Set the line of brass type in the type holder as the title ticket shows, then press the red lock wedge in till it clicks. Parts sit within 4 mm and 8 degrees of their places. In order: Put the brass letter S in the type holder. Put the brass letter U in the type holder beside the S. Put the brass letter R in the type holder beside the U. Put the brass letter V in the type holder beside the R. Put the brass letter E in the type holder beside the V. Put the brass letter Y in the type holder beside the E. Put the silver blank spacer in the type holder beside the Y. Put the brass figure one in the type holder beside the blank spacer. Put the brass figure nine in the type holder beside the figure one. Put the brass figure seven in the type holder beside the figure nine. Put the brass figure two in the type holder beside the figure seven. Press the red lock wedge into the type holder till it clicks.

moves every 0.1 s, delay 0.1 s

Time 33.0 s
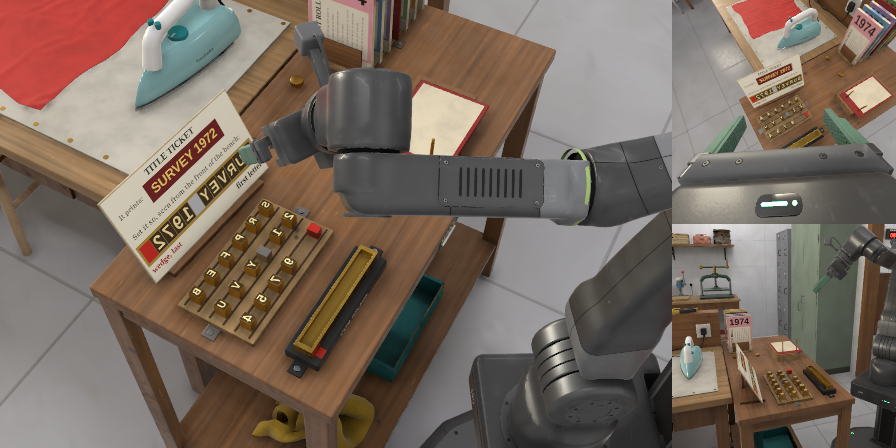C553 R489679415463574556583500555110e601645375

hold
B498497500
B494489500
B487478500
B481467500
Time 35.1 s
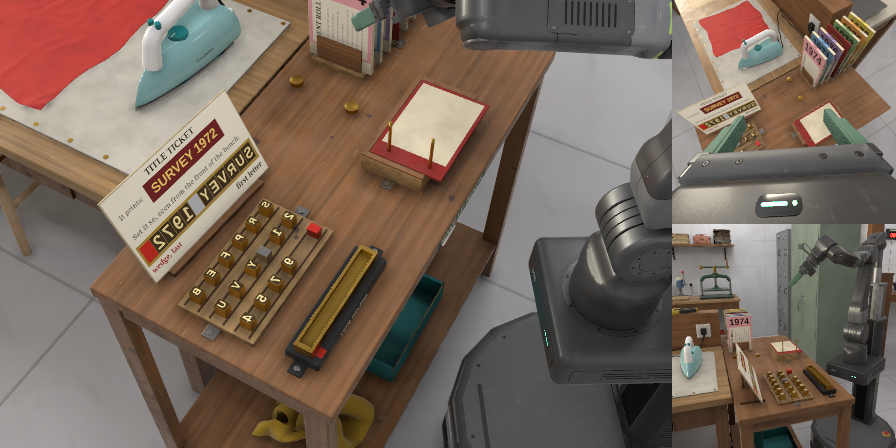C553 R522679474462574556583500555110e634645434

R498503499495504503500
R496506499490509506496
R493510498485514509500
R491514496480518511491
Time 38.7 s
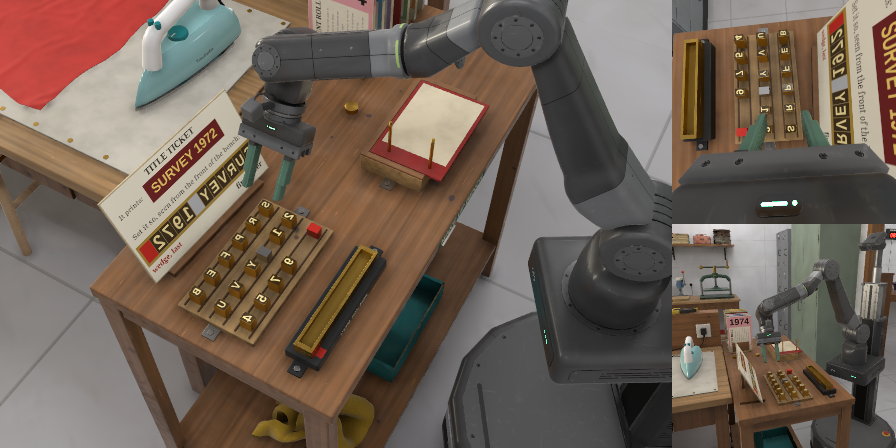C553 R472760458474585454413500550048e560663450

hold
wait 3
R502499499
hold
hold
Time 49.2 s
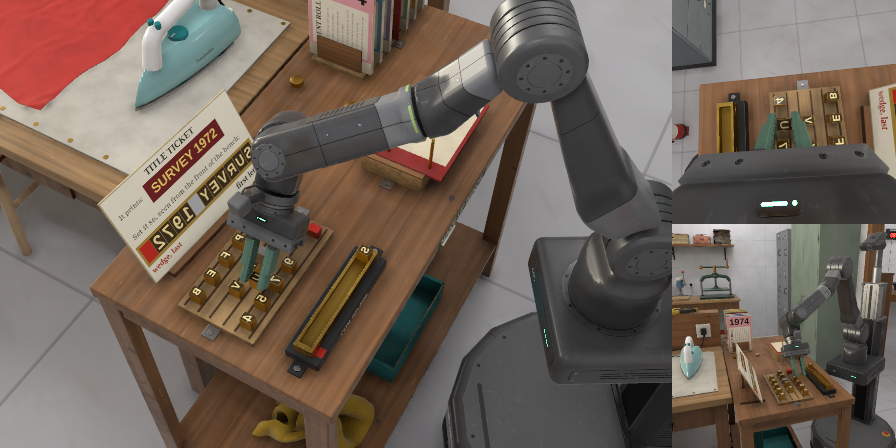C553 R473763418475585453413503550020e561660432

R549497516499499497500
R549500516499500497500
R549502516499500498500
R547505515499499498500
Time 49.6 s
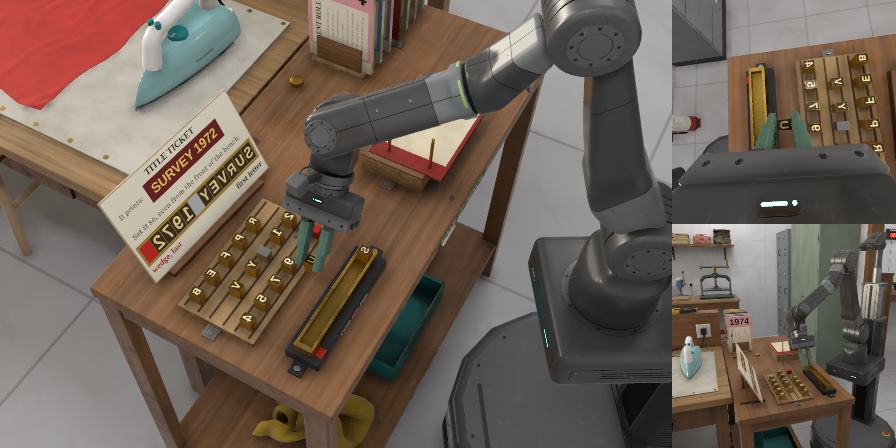C553 R494762424478585451413506549020e575653435

R538508513
R528510510500500498500
R517509506
R508507503
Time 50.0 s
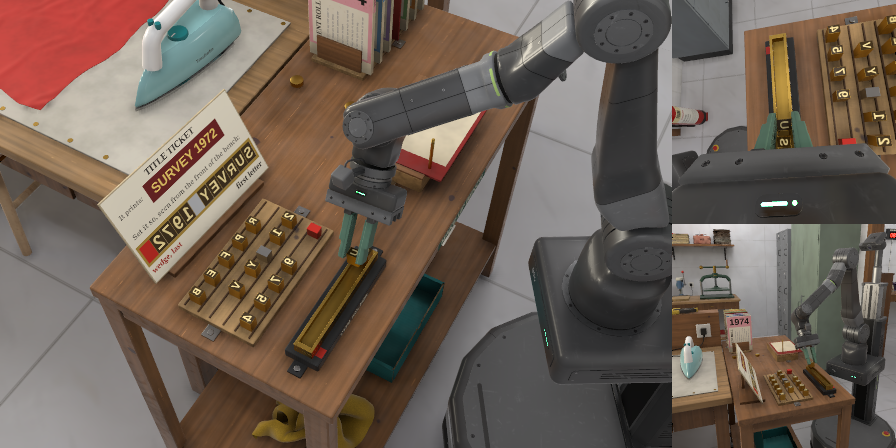C553 R509766430480585451413508549020e583650437

R503504501
hold
hold
hold
R500501500
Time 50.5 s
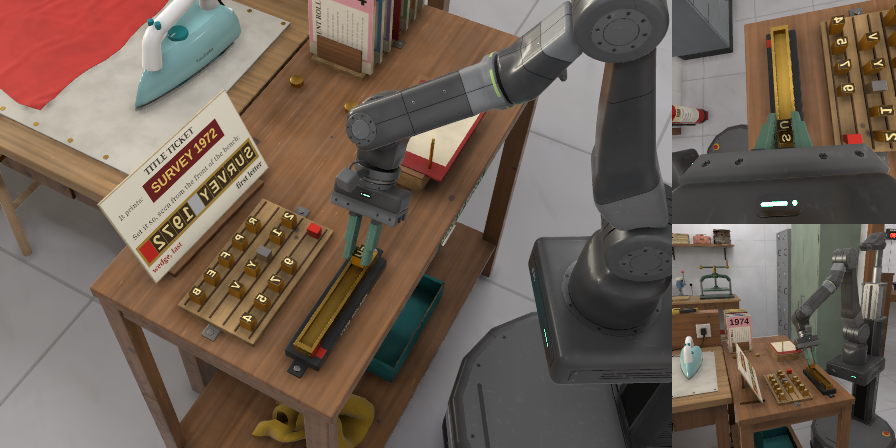C553 R510768430481585451413509549020e583650438

R500503500
R500503501
R499502502
R500501501501500502500
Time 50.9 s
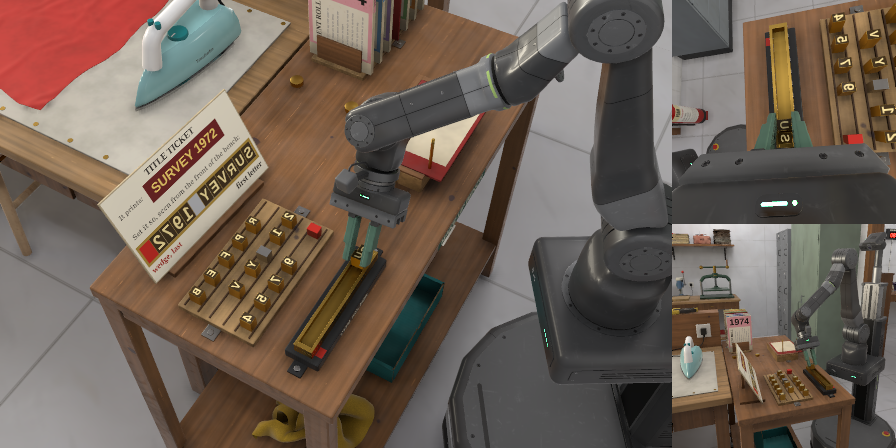C553 R510769430481585451413509549020e582650438

R501502501502500505500
R502504501503500506500
R502505501503500505500
hold
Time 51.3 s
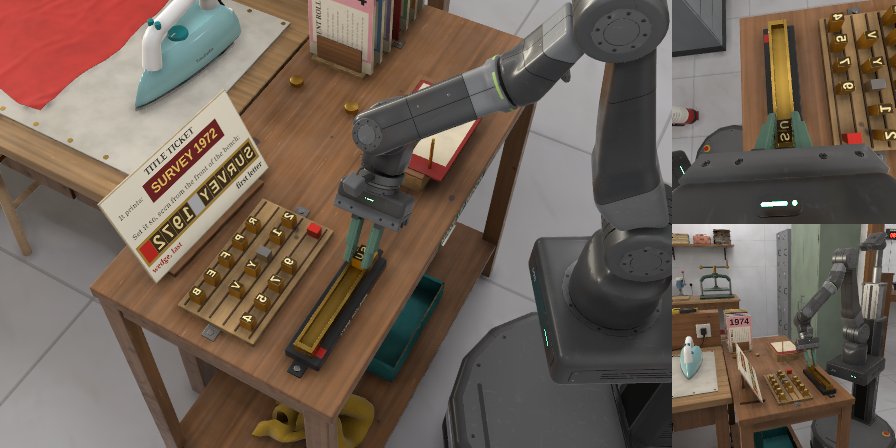C553 R510771431475585454413501549020e583650438

hold
hold
hold
R501500500500500500512
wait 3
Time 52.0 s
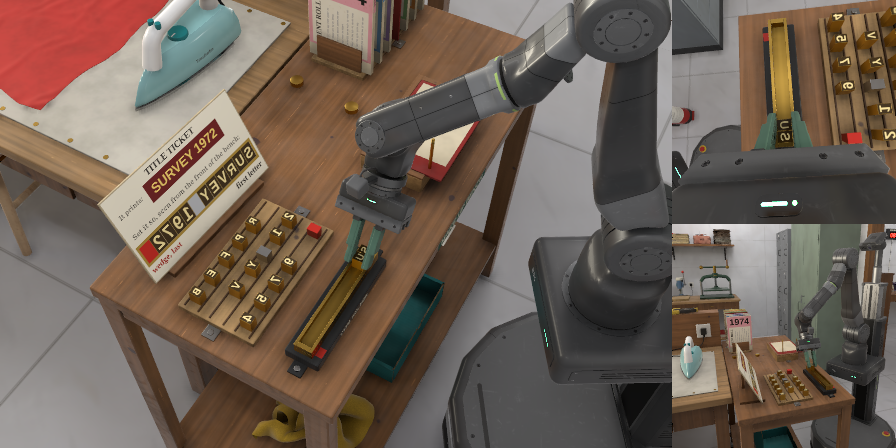C553 R511771431474585454413500549024e583650438

hold
hold
R501498500
R500491500
R498484501
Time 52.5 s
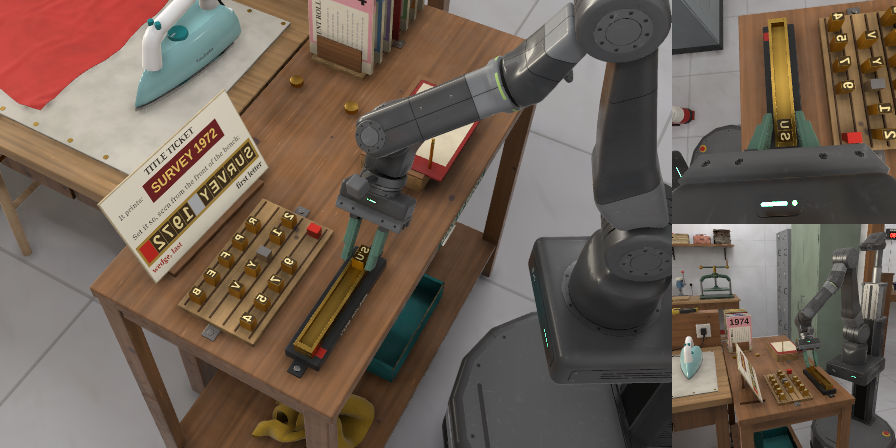C553 R511770431475585454413501549032e584650438

R487484506
R474489513
R462494518
R456496521
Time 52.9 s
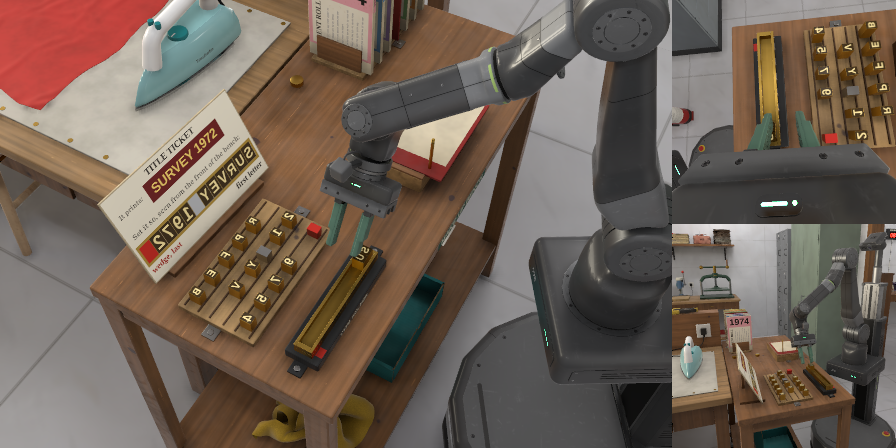C553 R503765435475585454413500549032e583650438

R454499523
R454501523
R454503522500501501500
R456504521
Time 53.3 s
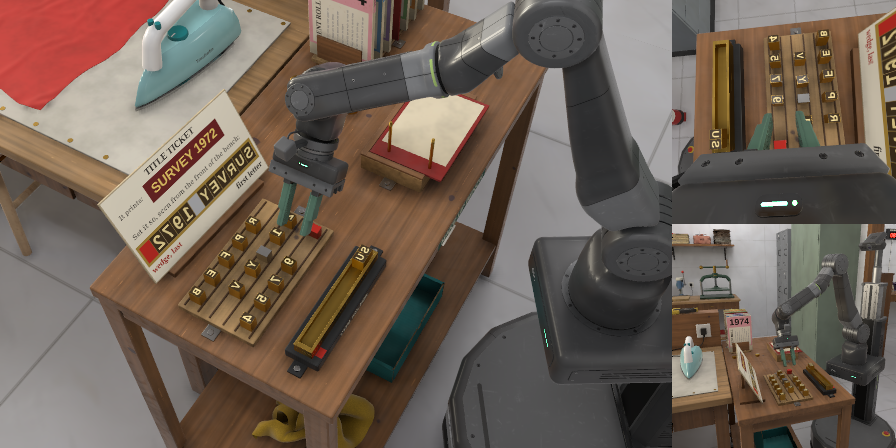C553 R482765445475585454413501549032e568657443

R463507518
R472509514
R483508508
R492507503
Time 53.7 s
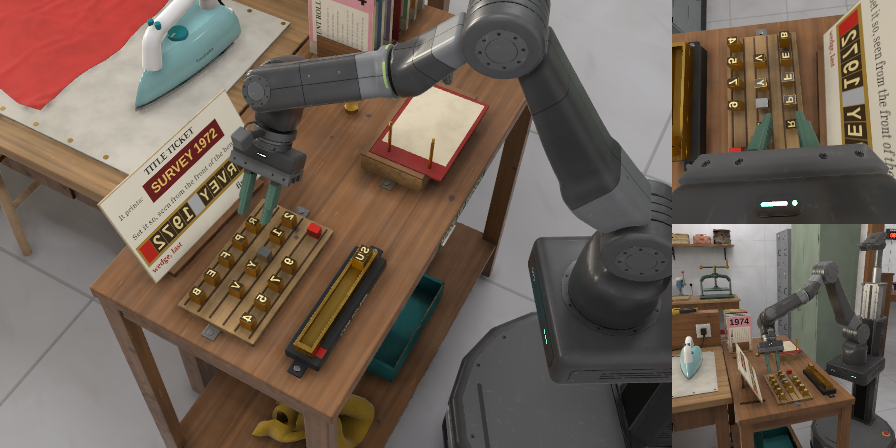C553 R467768452474585454413501550032e555666448

R498504501
hold
hold
R501499499
R501500499
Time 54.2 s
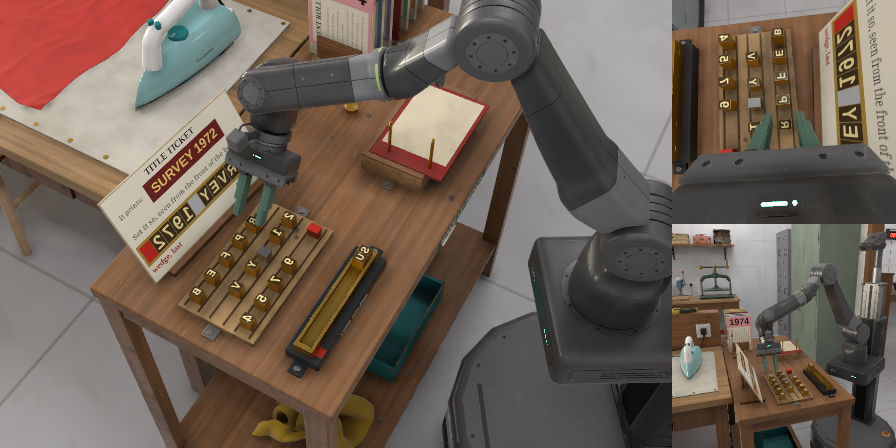C553 R466770453474585454413500550032e553668449

R501507499
R501514499
R500513499
R501508499
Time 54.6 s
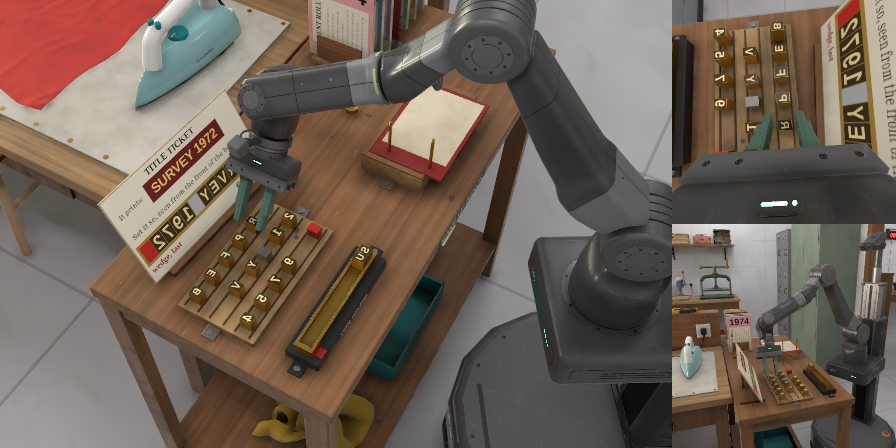C553 R466774452474585454413500550032e552669449

R501503500
hold
hold
R501499499500500500482
hold
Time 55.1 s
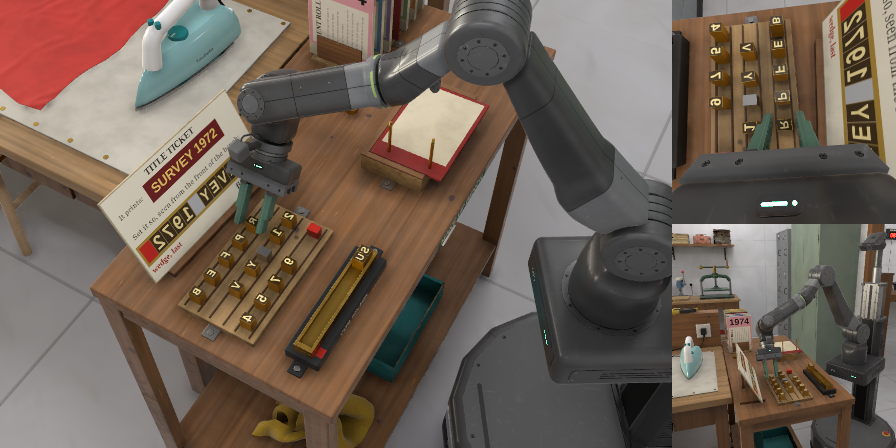C553 R466775452474585454413500550032e550670449

hold
hold
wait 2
R501497500500500500492
R501490500
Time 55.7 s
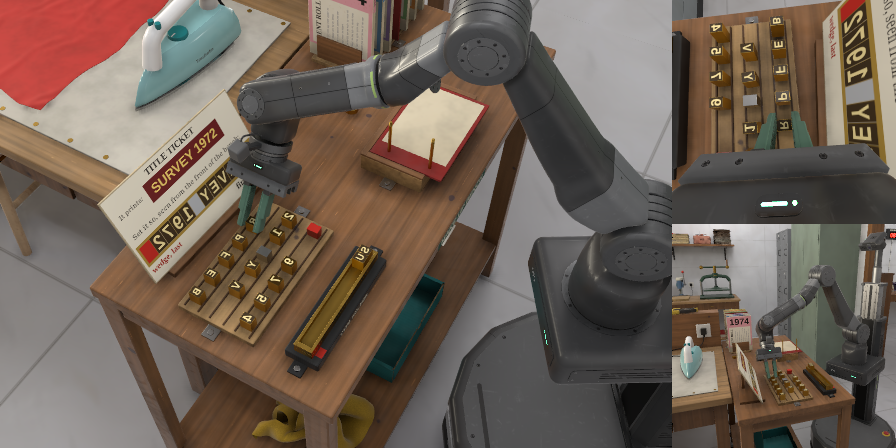C553 R466775452474585454413500550020e550670449

R502482498
R512476492
R523475485500500499500
R535478478499500498500
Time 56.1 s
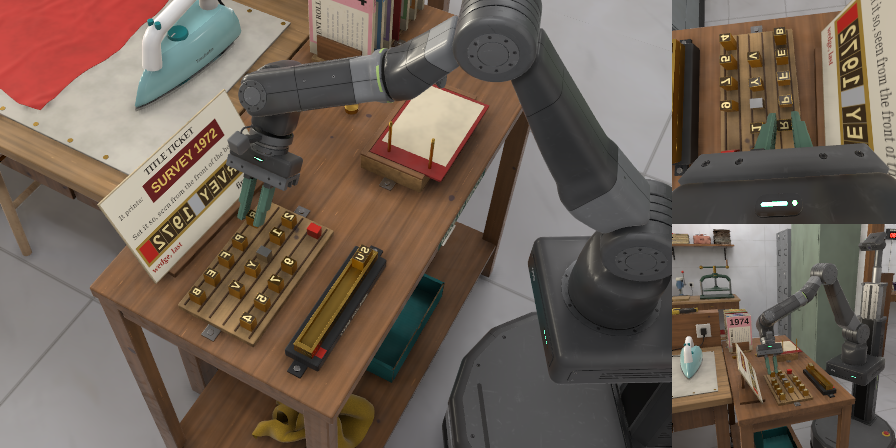C553 R469768450474585454413500550020e558664446

R543485473498500497500
R547491471
R548496470499499498500
R548500471499499497500
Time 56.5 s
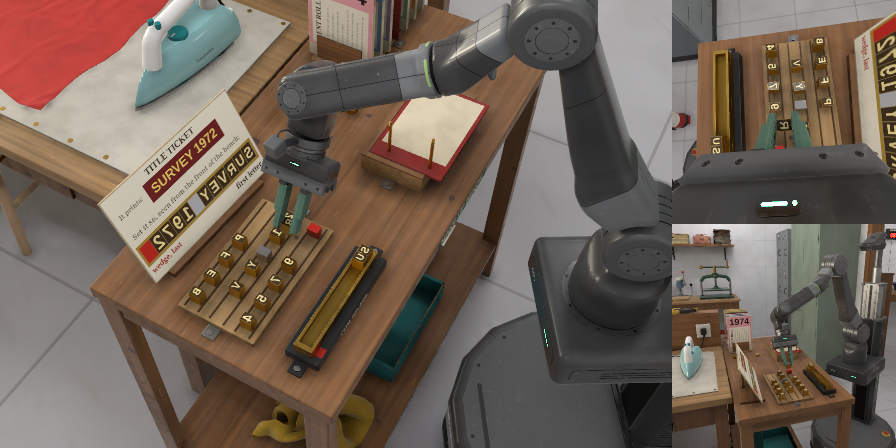C553 R485762440476585453413504550020e569656442

R545504472498499497500
R538508478
R529510484499500498500
R517509491
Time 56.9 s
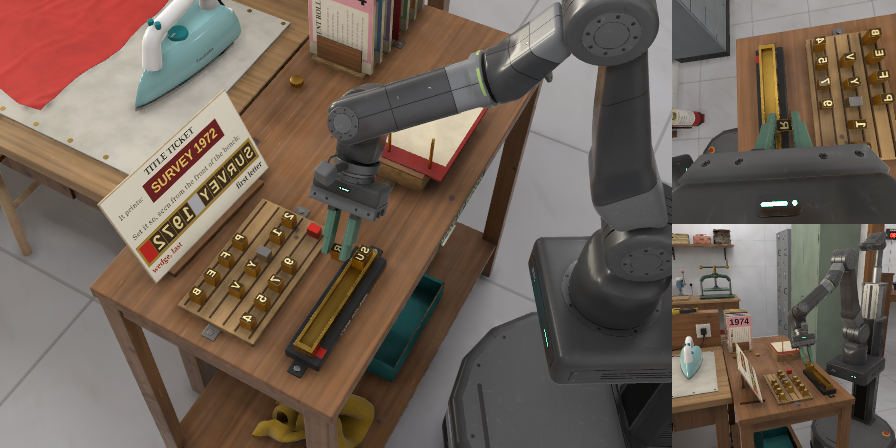C553 R504764429479585451413507549020e581651437

R508508496
hold
R501501500
hold
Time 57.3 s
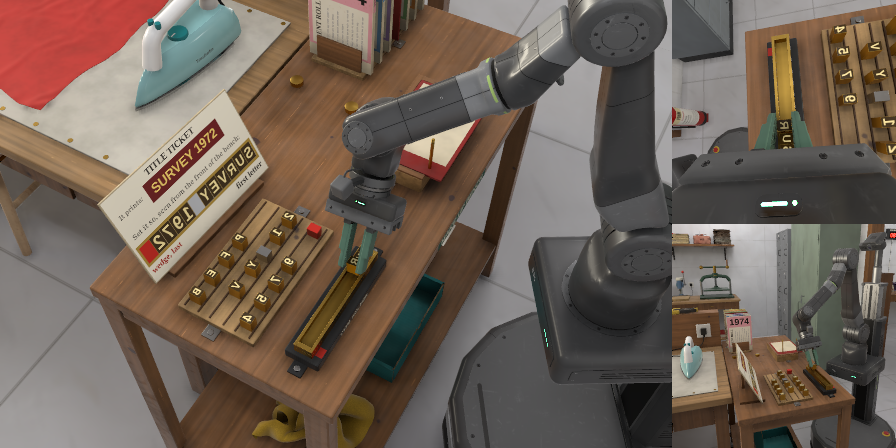C553 R508768426480585450413509549020e582650437

hold
R501501501
R501503501
R499503502
R498501502
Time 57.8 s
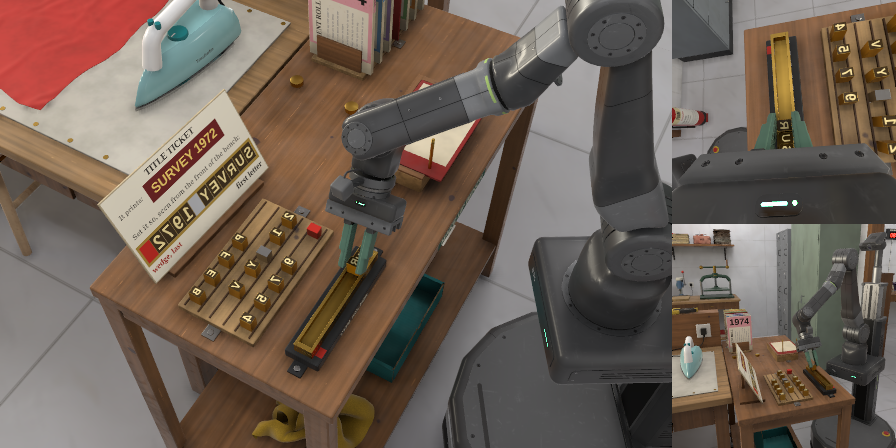C553 R508769427480585450413509549020e581651437

R500501501501500502500
R501503501503500505500
R501504501503500506500
R502504501503500505500
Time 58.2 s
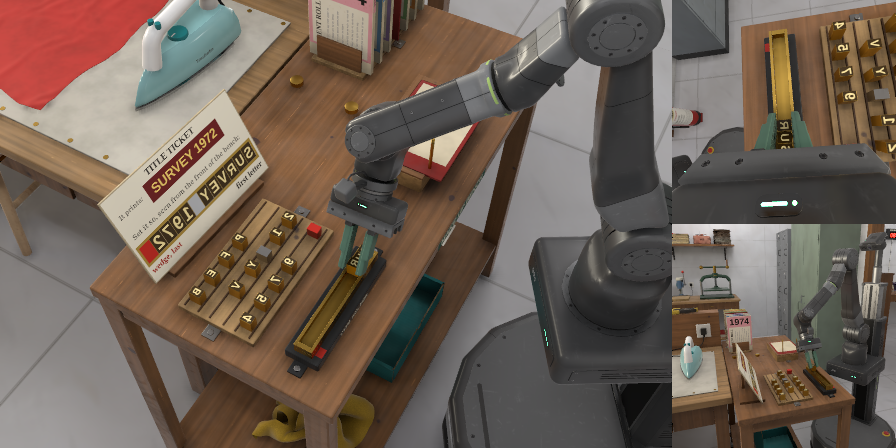C553 R508770427477585452413504549020e581651437

hold
R501500501501500501500
hold
hold
R501500501500500500512
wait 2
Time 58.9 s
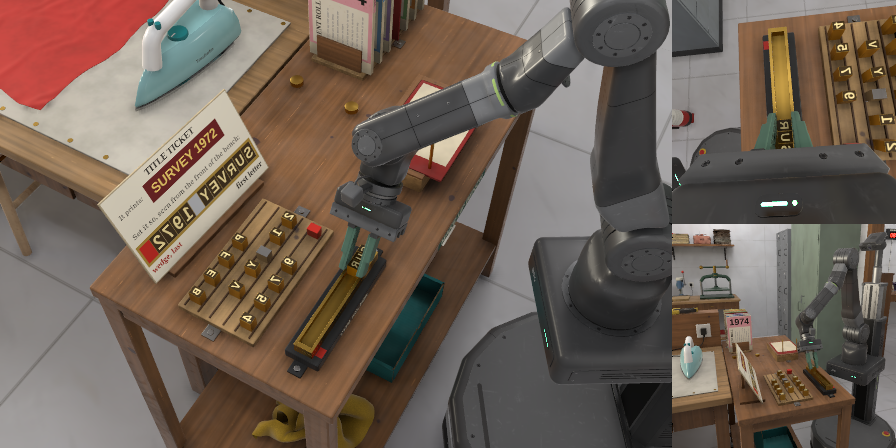C553 R508771427474585454413500549020e582650436

hold
hold
hold
R501495499
R501487499
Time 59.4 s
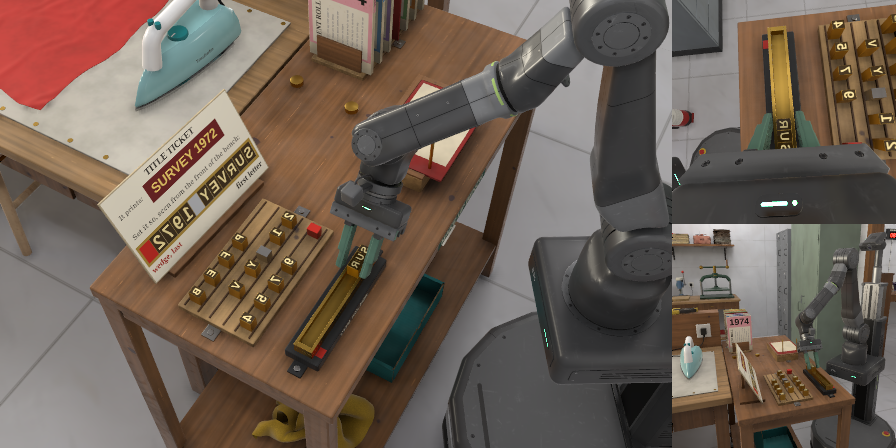C553 R509771428474585454413500550032e583650436

R493484498
R479486497
R465491495
R456494493
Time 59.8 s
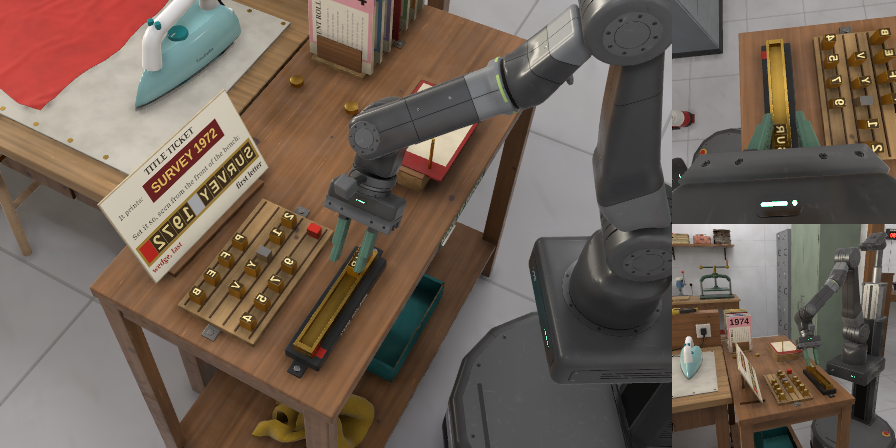C553 R504766427474585454413500550032e584650436

R452498492
R451500493
R452501493
R452503493
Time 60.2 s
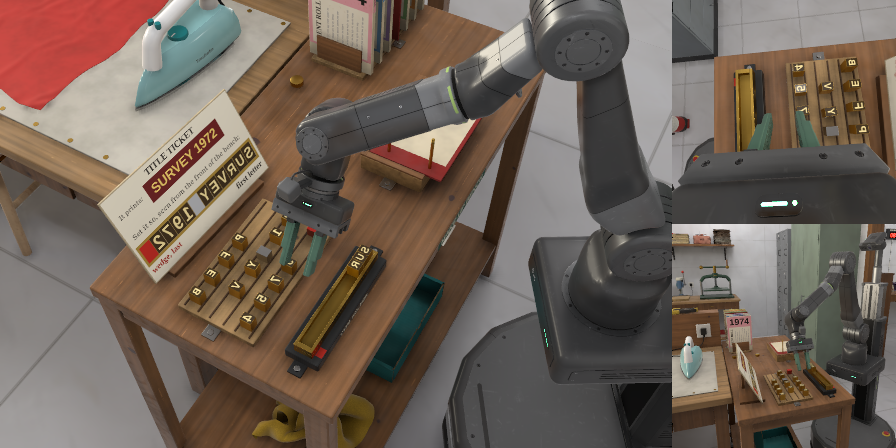C553 R481764423475585454413501549032e566657434

R457506494
R465508494
R476508496
R488508498
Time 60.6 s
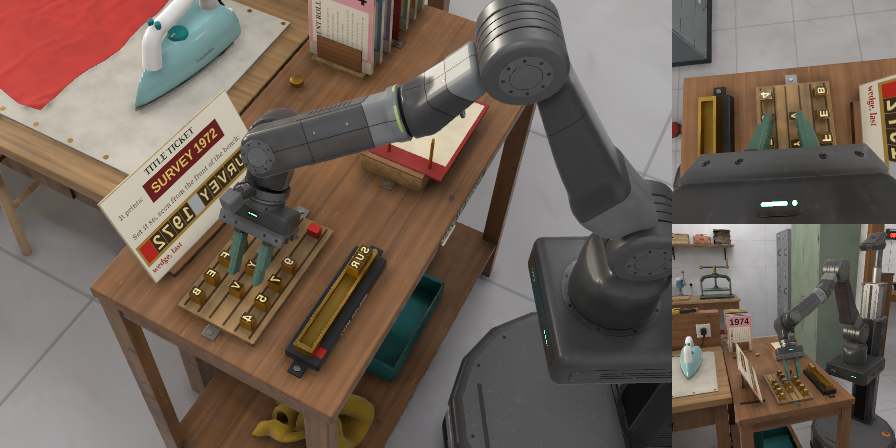C553 R465767421475585454413501549032e556664434

R496506499
hold
hold
hold
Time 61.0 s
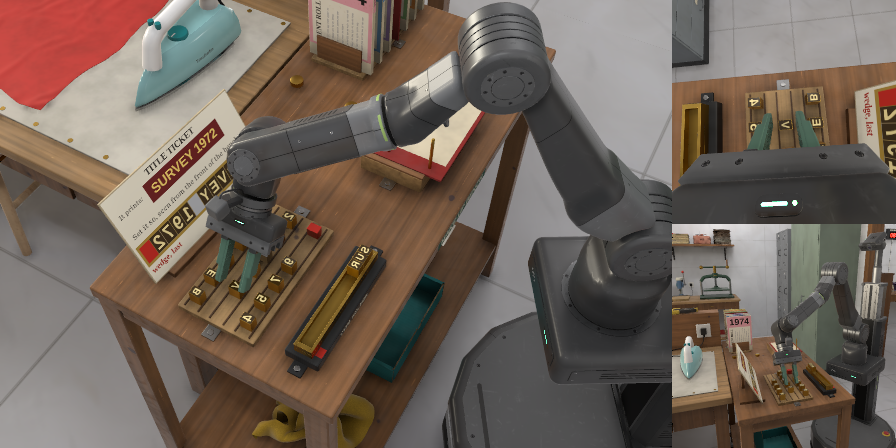C553 R462770420474585454413500549032e553666433

R500507500
R500514500
R500514500
R501508501
R501503501
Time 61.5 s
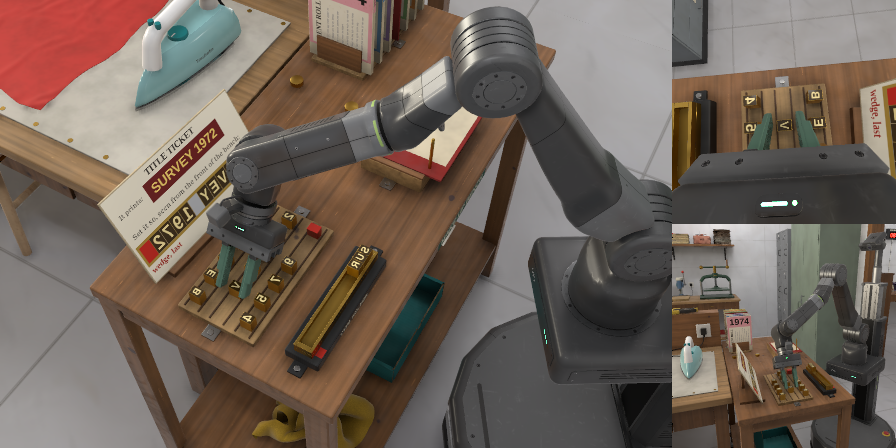C553 R461774420474585454413500549032e550668433

hold
R501499499500500500482
hold
hold
hold
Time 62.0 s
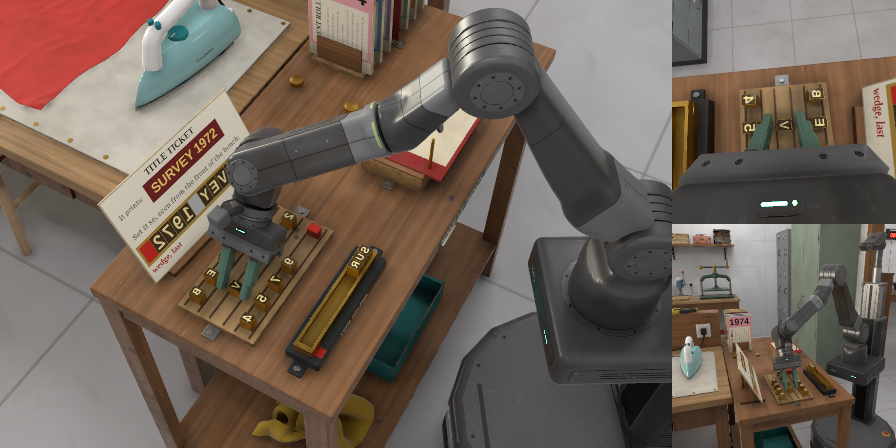C553 R461775420474585454413500550032e550668433

hold
hold
R501498500
R501491500500500500492
R502482500
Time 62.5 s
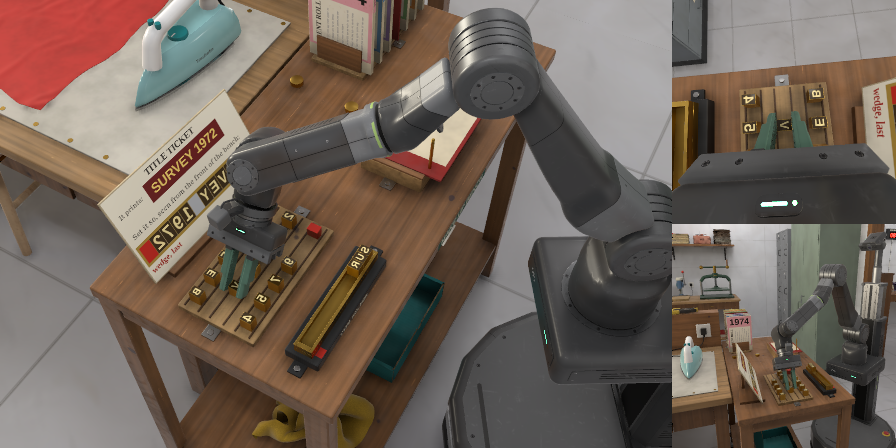C553 R461775420474585454413500550020e550668433

R512476501
R524474501499500499500
R537478502499500498500
R546485502499500497500
